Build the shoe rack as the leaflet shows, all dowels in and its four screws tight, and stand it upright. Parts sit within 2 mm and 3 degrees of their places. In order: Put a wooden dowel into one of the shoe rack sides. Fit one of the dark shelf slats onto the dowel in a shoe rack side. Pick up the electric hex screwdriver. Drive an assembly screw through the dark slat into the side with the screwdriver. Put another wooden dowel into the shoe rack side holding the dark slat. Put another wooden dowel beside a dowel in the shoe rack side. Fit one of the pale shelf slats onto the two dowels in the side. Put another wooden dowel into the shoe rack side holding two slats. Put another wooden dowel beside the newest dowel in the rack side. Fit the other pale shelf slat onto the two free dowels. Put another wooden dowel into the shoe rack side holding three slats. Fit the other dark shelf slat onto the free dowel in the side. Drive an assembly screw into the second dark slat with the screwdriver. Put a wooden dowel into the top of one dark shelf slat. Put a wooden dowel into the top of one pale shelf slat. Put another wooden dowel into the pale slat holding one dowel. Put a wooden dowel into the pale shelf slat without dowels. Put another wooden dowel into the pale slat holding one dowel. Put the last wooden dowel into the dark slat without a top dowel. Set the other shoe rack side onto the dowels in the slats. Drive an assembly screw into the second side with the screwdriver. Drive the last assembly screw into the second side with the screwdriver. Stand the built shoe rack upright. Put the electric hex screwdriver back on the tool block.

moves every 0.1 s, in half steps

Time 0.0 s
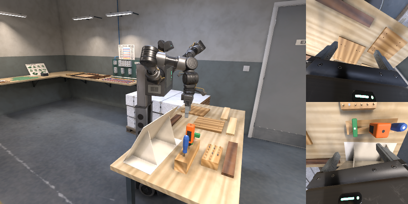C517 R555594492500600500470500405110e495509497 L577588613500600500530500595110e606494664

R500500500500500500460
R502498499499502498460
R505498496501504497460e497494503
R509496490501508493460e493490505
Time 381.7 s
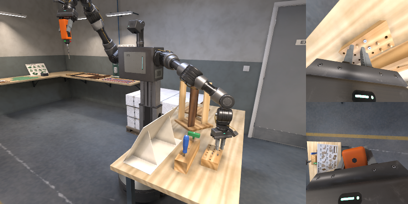C517 R371476513489590458403500525042e385438601 L600640467500600500402500479021e556535493

L502520499497500499500
L501520502
L500516500e500522504
L500512500e498524505
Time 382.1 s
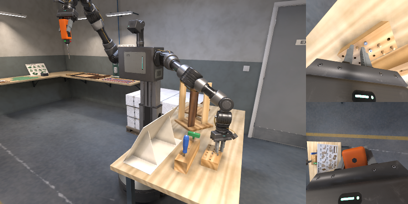C517 R371476513489590458403500525042e385438601 L600644467501600499402500479021e557538494

L501510502e502520504
Le501510502
hold
hold
L500500500500500500479
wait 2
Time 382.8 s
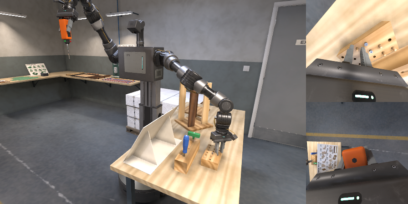C517 R371476513489590458403500525042e384438601 L600645467500600499402500479021e556541494

hold
hold
hold
hold
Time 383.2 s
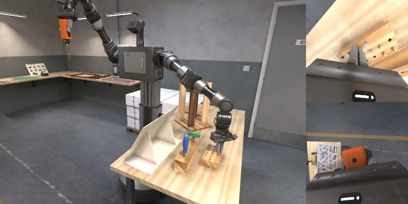C517 R371476513489590458403500525042e384438601 L600645467500600499402500479006e556541494

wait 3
L501490502
L501480502
L501462502
L505446502
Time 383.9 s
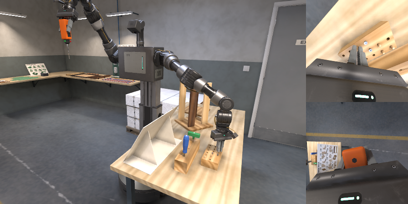C517 R371476513489590458403500525042e384438601 L600642467500600499402500479006e555538493

L521428509500500496500
L541420516502500488500
L556410520501498487500
L564406524502496484500
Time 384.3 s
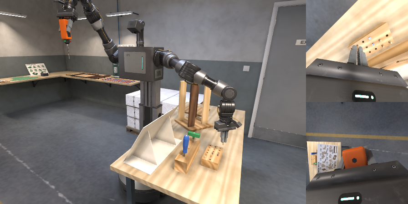C517 R371476513489590458403500525042e384438601 L607626470506600499403506478006e553528491

L570402528502492484500
L569404530502490484500
L569404537501488487500
L569402543501486487500
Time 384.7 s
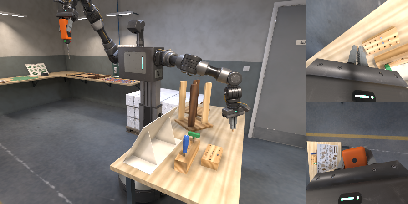C517 R371476513489590458403500525042e384438601 L621606475517599501405516472006e554517490

L568406550501482487500
L565410558500480489500
L559414569501476491500
L552420578500474494500
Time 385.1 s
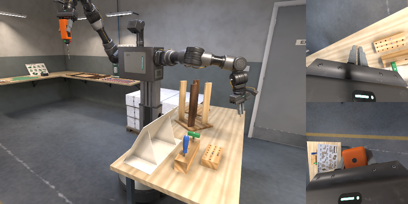C517 R371476513489590458403500525042e384438601 L632590485523597503410523462006e558507492

L543426590500470494500
L532434599498468496500
L520444606498466501500e528452521
L508454615497466503500e530444525
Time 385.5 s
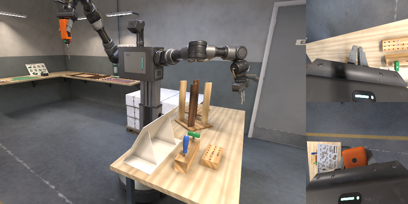C517 R371476513489590458403500525042e384438601 L640574505525596507423525442006e563499495

L495464621496466506500
L485470621496466506500e530456526
L478474619495468509500e532454530
L471476618495470509500e536456535
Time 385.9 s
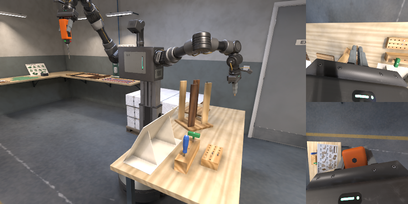C517 R371476513489590458403500525042e384438601 L638568529519598509437519424006e569489501

L465480616495474509500e538454541
L462480617493474509500e540454544
L457480617494476511500e544448555
L456478615494478511500e547456556
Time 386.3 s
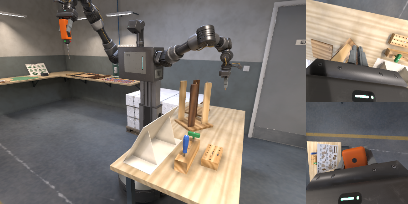C517 R371476513489590458403500525042e385439601 L631564552512599507451512414006e577480510

L456476613494480511500e546452565
L458474613493480509500e550462568
L459474605495482509500
L463474595495486509500
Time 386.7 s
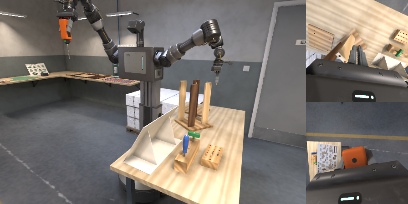C517 R371476513489590458403500525042e385439601 L622559574505600503463504407006e587472523

L470478579497490508500
L476482564498492505500
L483486544499494503500
L489490531499496503500
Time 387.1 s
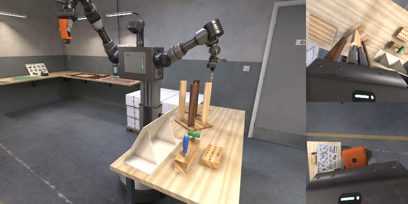C517 R371476513489590458403500525042e385438601 L617555587501600500469501405006e593470532

L494494518
hold
L501500502
hold
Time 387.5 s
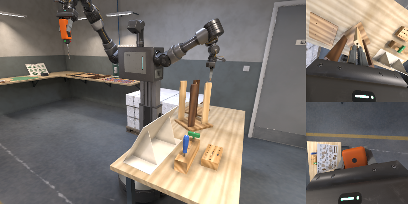C517 R371476513489590458403500525042e385438601 L616554589500600500469500405006e594469534

hold
L502506499
L503510501
L503512501
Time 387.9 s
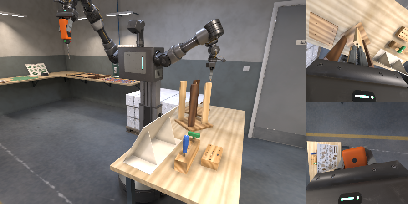C517 R371476513489590458403500525042e385438601 L616555589500600500469500405006e595470534

L502512499498498501500
L502516499
L500518500
L500514500
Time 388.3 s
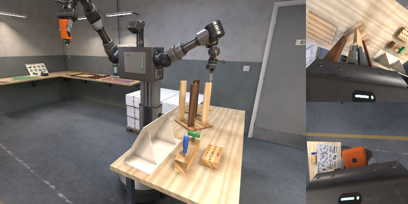C517 R371476513489590458403500525042e385438601 L617558589500600500470499405006e596472534

L500510500
L501506502
L501506502
L503506501500500500500
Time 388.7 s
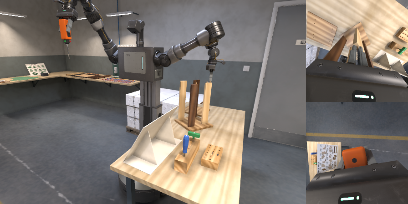C517 R371476513489590458403500525042e384438601 L617559589500600500470500405006e597473534

hold
hold
L500512500
L500516500
L500512500
